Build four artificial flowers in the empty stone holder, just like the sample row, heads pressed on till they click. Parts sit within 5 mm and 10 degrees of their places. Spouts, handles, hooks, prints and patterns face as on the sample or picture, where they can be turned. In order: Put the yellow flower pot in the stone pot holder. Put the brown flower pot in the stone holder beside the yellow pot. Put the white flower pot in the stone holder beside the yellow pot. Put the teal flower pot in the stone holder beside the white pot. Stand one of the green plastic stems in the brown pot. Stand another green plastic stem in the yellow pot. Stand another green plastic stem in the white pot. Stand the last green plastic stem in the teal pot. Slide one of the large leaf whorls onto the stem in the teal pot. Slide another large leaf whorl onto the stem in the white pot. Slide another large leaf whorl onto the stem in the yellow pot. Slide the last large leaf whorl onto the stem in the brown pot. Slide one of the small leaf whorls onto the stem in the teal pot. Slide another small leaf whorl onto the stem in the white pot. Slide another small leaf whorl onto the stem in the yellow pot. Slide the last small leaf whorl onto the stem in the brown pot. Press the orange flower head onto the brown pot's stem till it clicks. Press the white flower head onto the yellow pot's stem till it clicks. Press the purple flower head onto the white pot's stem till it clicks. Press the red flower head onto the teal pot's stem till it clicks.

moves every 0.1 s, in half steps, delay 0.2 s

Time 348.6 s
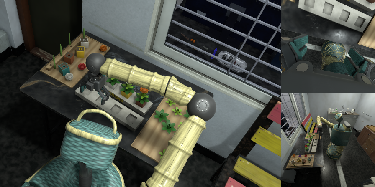C551 R486796478500600500586500448112e595734429

hold
R500496500
R500484500e500484500
R500468500e500468500
R499456498e500458500
R499450498e499454498
R500450500e499454498
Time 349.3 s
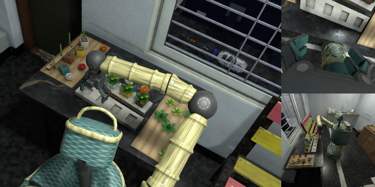C551 R486791478501600500586500448112e595731429

R500454500e500458500
R500460500e500460500
R498462501e500460500
R498460501e500460500
R500462500e500460500
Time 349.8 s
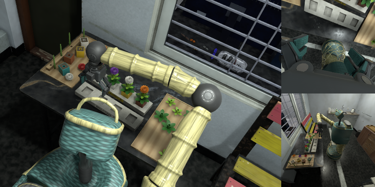C551 R486778478501600500586500448112e595719428

R500464500e500462500
R500470500e501466502
R500482500e502476504
hold
hold
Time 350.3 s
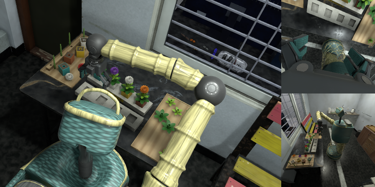C551 R486768478501600500586500448112e595707429

hold
hold
hold
B500500502
B500500507
B500500515
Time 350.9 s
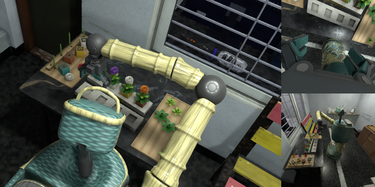C551 R486769478501600500586500448112e595707429

B500500522
R497500499 B500500529
R497500499 B500500536
B500500542
B500500548
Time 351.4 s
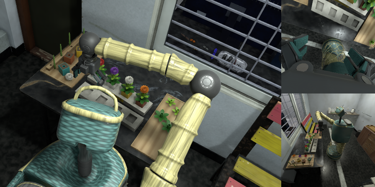C551 R478769478500600500589500454112e590707436

R498500501 B500500554
B500500560
B500500565
B500500569
B500500572
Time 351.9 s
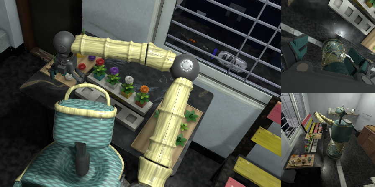C551 R452769475500600500596500472112e570707455

R499500498 B500500575
B500500578
B500500580
B500500581
R499498498 B500500583
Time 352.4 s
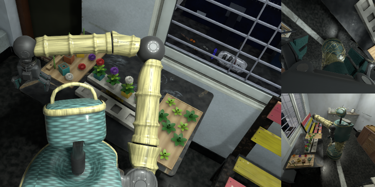C551 R417769461500600500600500500112e536707475

B500500582
B500500582
R500500500 B500500581
B500500578
B500500575
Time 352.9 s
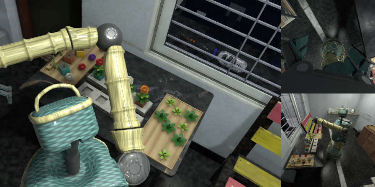C551 R384769435500600500595500531112e492707486

B500500573
B500500569
B500500565
B500500560
B500500555
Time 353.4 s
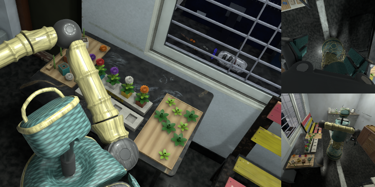C551 R363769403500600501582499557112e452707483

B500500549
R501500502 B500500543
B500500536
B500500530
B500500523
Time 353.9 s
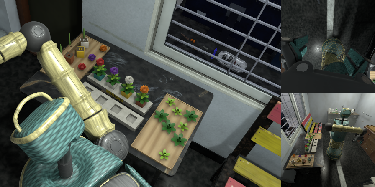C551 R354769378500600501569499573112e425707474

B500500516
R501500502 B500500509
B502500503
B508500500
B517500499
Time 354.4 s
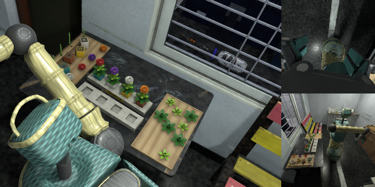C551 R352769367500600501563500578112e415707469

B527500499
B536500500
R499500503 B543500500
B551500500
B557500500
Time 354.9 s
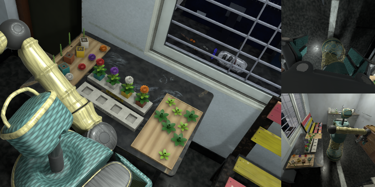C551 R343769375500600501562500578112e406707476

B561500500
B565500500
B567500500
B567500500
B566500500
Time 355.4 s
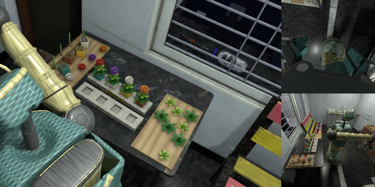C551 R318769394500600501562500578112e381707496

B564500500
B560500500
B555500500
B548500500
B541500500
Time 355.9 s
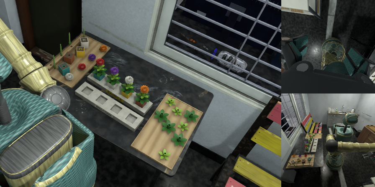C551 R289769417500600500563500578112e353707518

B532500500
B523500500
B514500500
hold
B501500495
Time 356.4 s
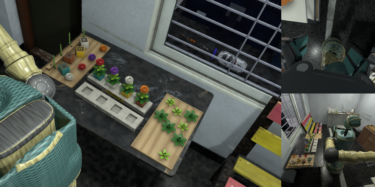C551 R273769430500600500563500578112e336707531

B500500488
B500500481
B500500474
B501500466
B501500460
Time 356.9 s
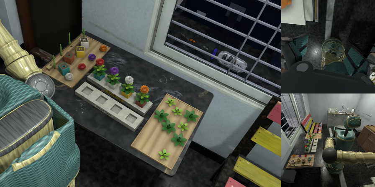C551 R273769435500600501565500576112e339707534

R501500502 B501500454
R501500502 B502500447
B502500442
B502500437
B503500432
